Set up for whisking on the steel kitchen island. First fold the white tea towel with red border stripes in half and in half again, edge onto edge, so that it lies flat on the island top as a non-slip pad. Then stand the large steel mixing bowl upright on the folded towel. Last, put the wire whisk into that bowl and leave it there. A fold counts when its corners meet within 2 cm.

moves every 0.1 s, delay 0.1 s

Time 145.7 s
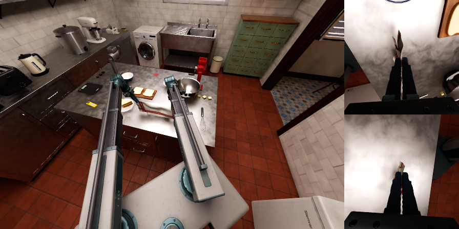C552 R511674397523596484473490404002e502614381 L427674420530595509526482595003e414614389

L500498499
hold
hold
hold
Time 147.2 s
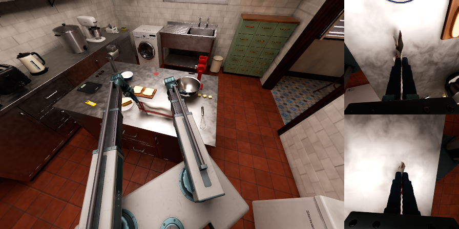C552 R511674396523596485473492404002e502615381 L427674420530595508526483595003e414615390

R500524499e500522500 L500523498e500522500
R500519499e498521502 L500518498e498521499
Re498512502 L499509499e498511500
L499501499e499503501
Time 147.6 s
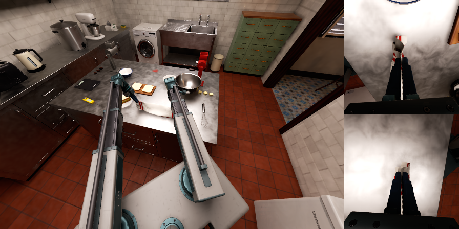C552 R511674397523596485473491404002e502614381 L427674420531595509526483595003e414614390

R500497498 Le500499500
hold
hold
hold
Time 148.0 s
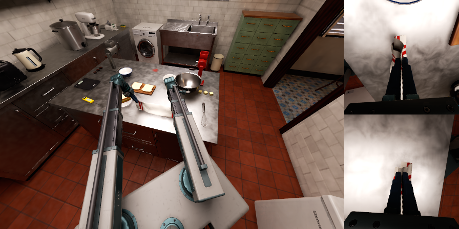C552 R511674396523596485473491404002e502614381 L427674420531595509526483595003e414614390

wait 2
R500495499e499496501 L500494499e500496500
R500487499e499489501 L500487499e500489500
R500478499e499482501 L500478499e499482500
R500472499e498478502 L500472499e498478500
R500470499e497477503 L500470499e497477499
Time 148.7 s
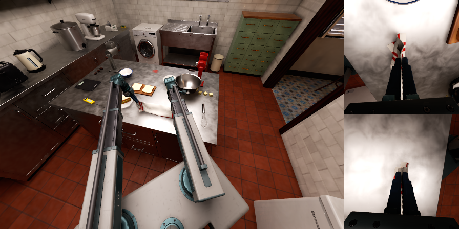C552 R511674396523596485473491404002e502613381 L427674420531595509526483595003e413613390

R500470499e497478502 L500470499e497478499
R500472498e499478501 L500472499e499478500
R500478498e502479499 L500478498e503479501
R500487499e502488499 Le503488501
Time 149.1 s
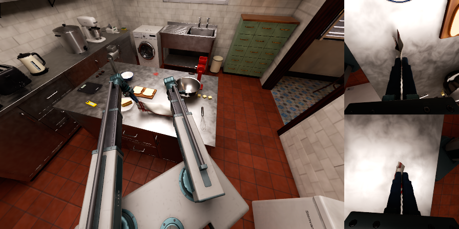C552 R511674396524596485473491404002e502613381 L427673420532594509526482595003e414613390

Re500497501 L500496499
hold
hold
hold
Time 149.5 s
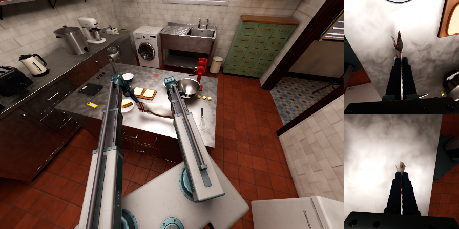C552 R511674397523596485473491404002e502614381 L427674420531595509526483595003e414614390

hold
hold
hold
hold
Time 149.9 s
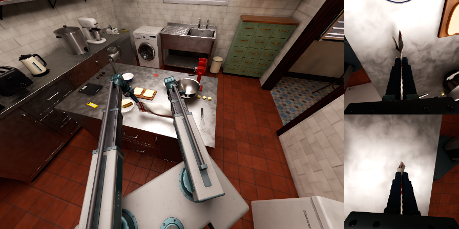C552 R511674397523596485473491404002e502614381 L427674420531595509526483595003e414614390

hold
R496498488499500500500 L495499488499500501500
R490497477 L490500477496500502500
R484497466498499500500 L484500467494500502500
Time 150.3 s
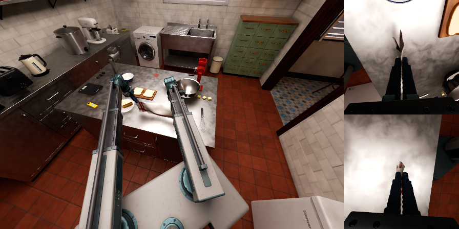C552 R510674393523596484473491404002e500614377 L425674417530595507526485595003e413614387

R481497461 L481500462492500502500
R480498459498500500500 L480500459491500502500
R480498459498501501500 L480499459491500502500
R480498459497500501500 L480498459491501503500
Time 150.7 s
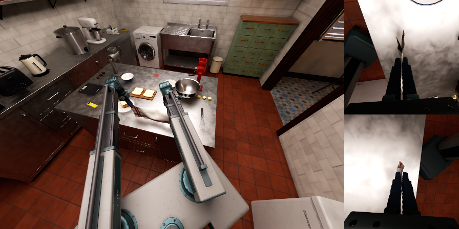C552 R502674378523596482474488404002e494614363 L417674401527596496526497596003e407614378

R480497459497500501500 L480497459491501503500
R481497459498500501500 L480497460491500503500
R481498460498500501500 L480497461491500503500
R485498467498500501500 L484497467493500502500
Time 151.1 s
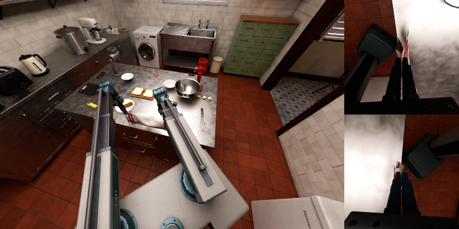C552 R493674360522595479474485405002e489614349 L409674384523596483527510596003e402614369

R489498477 L489497476495500501500
R494498488 L495497488497500501500
L498498496
hold
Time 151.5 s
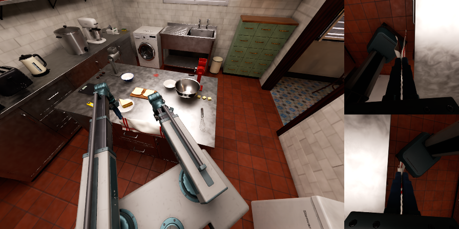C552 R489674352522595477474483405002e487614344 L405674376521595477526517595003e401614366

R501499499499500500500
hold
hold
hold
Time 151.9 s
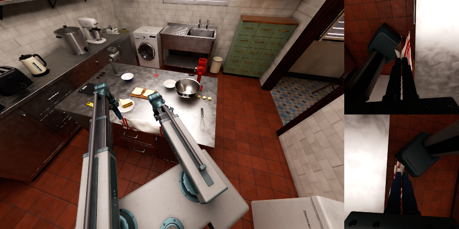C552 R489673352522595476474482405002e487614345 L404674376521595477526517595003e400614366

hold
hold
hold
hold
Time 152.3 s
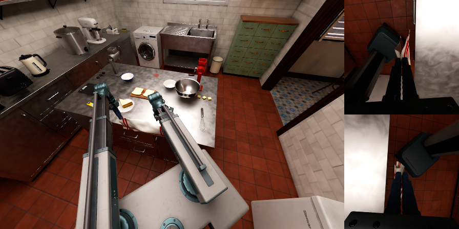C552 R489673352522595476474482405002e487614345 L404674376521595477526517595003e400614366

hold
hold
hold
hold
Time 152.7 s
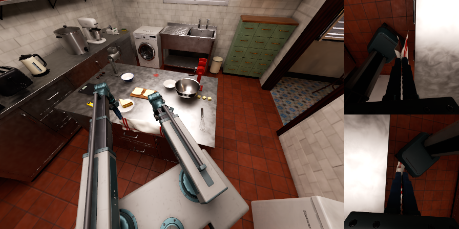C552 R489673352522595476474482405002e487614345 L404674376521595477526517595003e400614366

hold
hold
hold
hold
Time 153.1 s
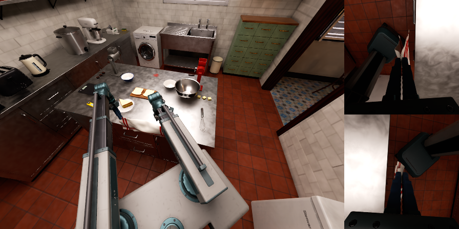C552 R489673352522595476474482405002e487614345 L404674376521595477526517595003e400614366

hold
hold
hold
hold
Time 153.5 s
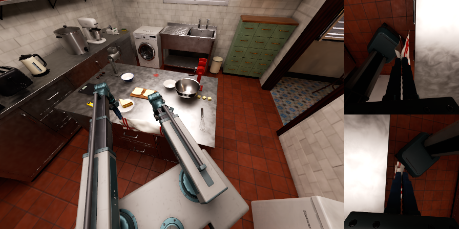C552 R489673352522595476474482405002e487614345 L404674376521595477526517595003e400614366

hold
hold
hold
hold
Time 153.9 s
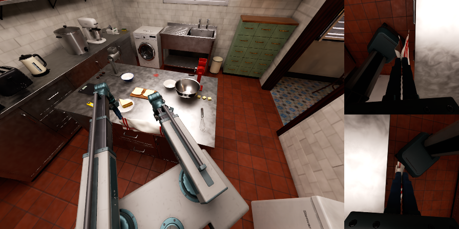C552 R489673352522595476474482405002e487614345 L404674376521595477526517595003e400614366

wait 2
R500502499e500503500 L501501499e500503501
R500508499e500509500 L501507499e500509501
R500515499e500516500 L501515499e500516501
R501521499e501520499 L500521499e500520500
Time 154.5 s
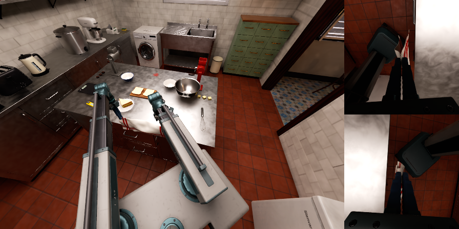C552 R489673352522595476474482405002e487613345 L405674376521595477526517595003e401613366

R501526499e502522497 L500526499e501522499
R500528499e503522497 L500527499e502522498
R500527499e502522498 L500527499e501522499
R500527499e501522499 L500527499e501522500
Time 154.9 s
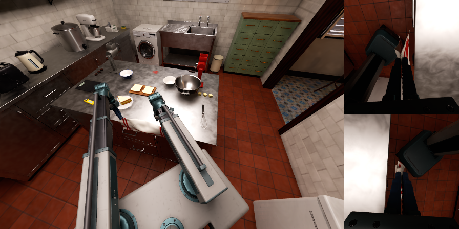C552 R489674352521595478474483405002e488614344 L405674376520595478526516595003e401614366

R501526499e501522499 L500525499e500522501
R501526499499500499500e501522499 L501525499e500522501
R500527499e501522499 L500526499e500522500
R500526499e500522500 L500525499e500522501
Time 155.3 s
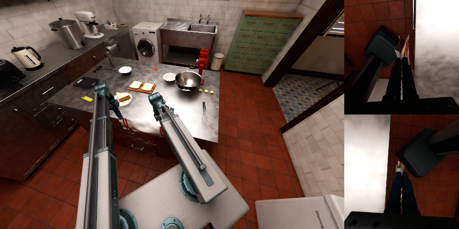C552 R489674352521595478474483405002e488614344 L405674376520595478526516595003e401614366

R500526499e500522500 L500526499e500522500
R500525499e500522501 L500524499e500522501
R500520499e498522503 L500519499e498522503
R501512499e498515503 L500512499e498515503
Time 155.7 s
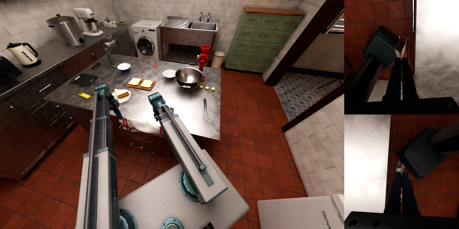C552 R489674352521595477474483405002e487614344 L404674376521595477526517595003e401614366

hold
hold
R500498499
hold
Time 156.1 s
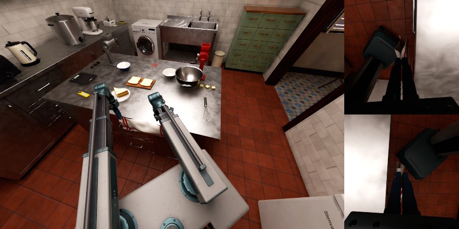C552 R489673352522595477474483405002e487614345 L404674376521595477526517595003e400614366

hold
hold
R504499507 L505498508499500500500
R508499516 L509498517
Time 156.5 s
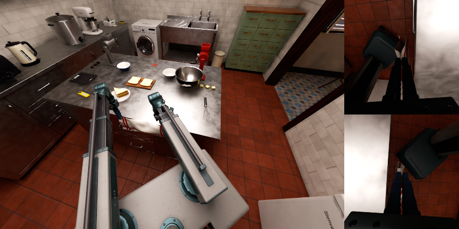C552 R490673354521595477474483405002e488614346 L405674377521595477526517595003e401614368

R511499524501500500500 L512498524499500500500
R513499527 L514498527499500500500
R515499528 L515498528
R515499529501500500500 L515498528499500500500
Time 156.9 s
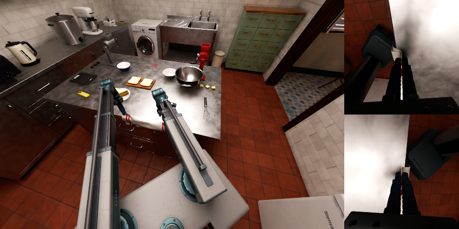C552 R495674365521595477474483405002e491614356 L411673388521595475526519595003e405614380

R515499530502500499500 L515498529
R515499529 L515498529
R515499528 L515498529500500500500
R515499528501500500500 L515498529499500501500
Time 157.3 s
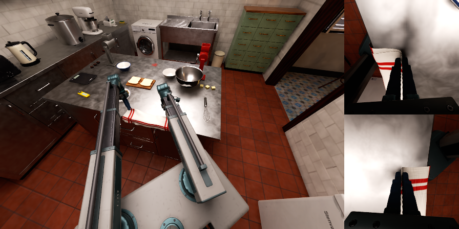C552 R502674379522595478474484405002e495614367 L418673403521594474527520594003e411614393

R515499529 L515498528
R514499529502500499500 L515498528
R514499528 L514498528499499500500
R514499527 L514497528
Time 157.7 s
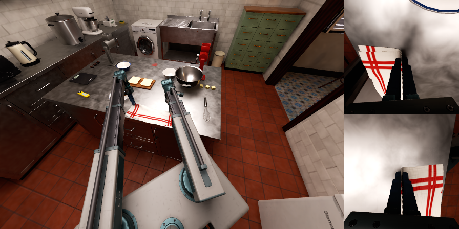C552 R508674390522595480474486405002e500614379 L423673414520594473526522594003e416614406

R512499523 L512498523
R508498516 L508498515500500500500
R504498507 L504498507
R501498501
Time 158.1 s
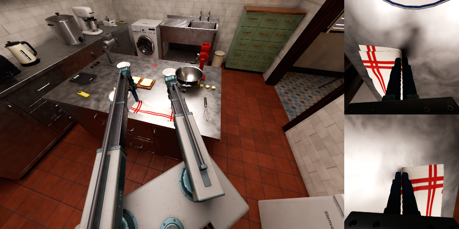C552 R512674398522595480474486405002e502614386 L427673422520594472526523594003e419614414

hold
hold
R500498499 L500498500500500500533
L500498500501501500500
L501498501
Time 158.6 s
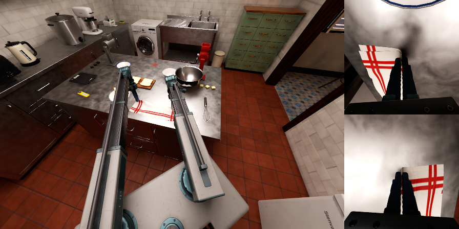C552 R512674398522595480474486405002e502614386 L427673422520594472526522594003e419614414

L501498501502500500500
L501499502
L501499503503500499500
L501499505505500499500
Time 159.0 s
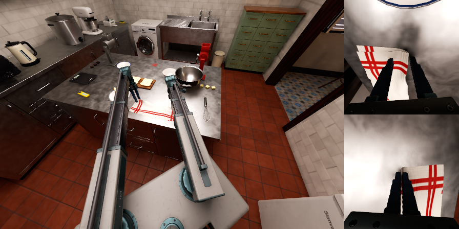C552 R512674398522595480474486405002e502614386 L428673423520594474526520594036e420614414

L501500506506500499500
L502499506505500498500
L502499505505500498500
hold
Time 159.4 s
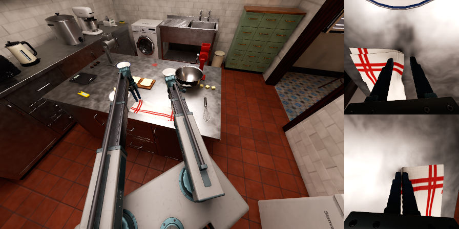C552 R512674398522595480474486405002e502614386 L428674426523596481527512596036e419614412

hold
hold
L500498502502500500500
L501499504504499500500
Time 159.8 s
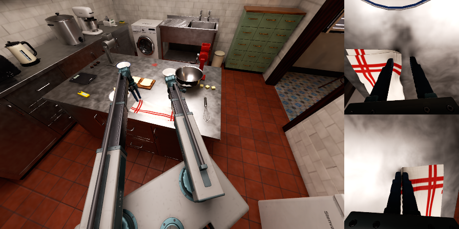C552 R512674398522595480474486405002e502614386 L429674427523596484527509596036e419614412

L502499505505499499500
L502499505505500498500
L501498506505500498500
L502498506505500499500
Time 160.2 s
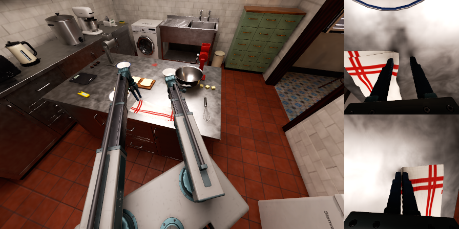C552 R512674398522595480474486405002e502614386 L429675430525596491526502596036e419614410

L502498505504500499500
L502498504504500499500
hold
hold
